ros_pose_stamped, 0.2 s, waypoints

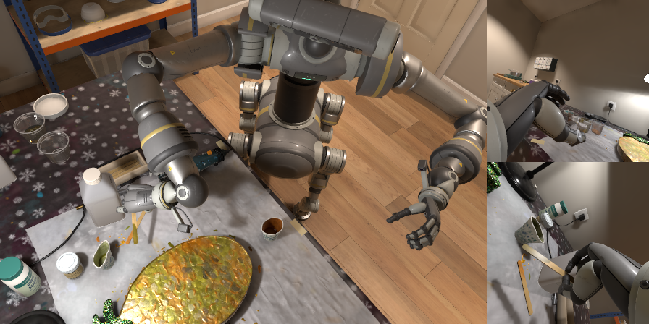R 737 -393 99, -29 -41 -86, 39 -88 29, 1, tips 14 29 90, 16 47 91, 5 38 52, -9 35 47, -18 35 43. L 719 232 184, 49 -83 -28, -81 -30 -50, 61, tips 13 -2 104, 18 -76 105, 3 -76 105, -10 -77 102, -23 -77 91. Camera 1160 -111 911, -61 -4 -79, -15 99 7
right_pose: {position: {x: 0.7366, y: -0.3927, z: 0.0994}, orientation: {x: 0.951, y: 0.169, z: -0.184, w: 0.183}}
right_gripper: {position: 0.0012}
right_thumb: {thumb_x: 0.0142, thumb_y: 0.0289, thumb_z: 0.0902}
right_index: {index_x: 0.0160, index_y: 0.0471, index_z: 0.0913}
right_middle: {middle_x: 0.0052, middle_y: 0.0382, middle_z: 0.0525}
right_ring: {ring_x: -0.0088, ring_y: 0.0353, ring_z: 0.0469}
right_little: {little_x: -0.0184, little_y: 0.0351, little_z: 0.0427}
left_pose: {position: {x: 0.7191, y: 0.2318, z: 0.1841}, orientation: {x: 0.560, y: -0.572, z: 0.582, w: 0.145}}
left_gripper: {position: 0.0613}
left_thumb: {thumb_x: 0.0126, thumb_y: -0.0023, thumb_z: 0.1042}
left_index: {index_x: 0.0178, index_y: -0.0763, index_z: 0.1053}
left_middle: {middle_x: 0.0035, middle_y: -0.0761, middle_z: 0.1052}
left_ring: {ring_x: -0.0105, ring_y: -0.0767, ring_z: 0.1021}
left_little: {little_x: -0.0228, little_y: -0.0772, little_z: 0.0909}

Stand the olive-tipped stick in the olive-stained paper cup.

right_pose: {position: {x: 0.7607, y: -0.4010, z: 0.1106}, orientation: {x: 0.906, y: 0.261, z: -0.236, w: 0.235}}
right_gripper: {position: 0.0000}
right_thumb: {thumb_x: 0.0151, thumb_y: 0.0358, thumb_z: 0.0869}
right_index: {index_x: 0.0167, index_y: 0.0412, index_z: 0.0880}
right_middle: {middle_x: 0.0053, middle_y: 0.0383, middle_z: 0.0524}
right_ring: {ring_x: -0.0085, ring_y: 0.0350, ring_z: 0.0471}
right_little: {little_x: -0.0181, little_y: 0.0351, little_z: 0.0428}
left_pose: {position: {x: 0.7193, y: 0.2318, z: 0.1839}, orientation: {x: 0.559, y: -0.572, z: 0.582, w: 0.145}}
left_gripper: {position: 0.0617}
left_thumb: {thumb_x: 0.0126, thumb_y: -0.0025, thumb_z: 0.1042}
left_index: {index_x: 0.0178, index_y: -0.0765, index_z: 0.1053}
left_middle: {middle_x: 0.0035, middle_y: -0.0763, middle_z: 0.1052}
left_ring: {ring_x: -0.0104, ring_y: -0.0769, ring_z: 0.1021}
left_little: {little_x: -0.0231, little_y: -0.0784, little_z: 0.0905}
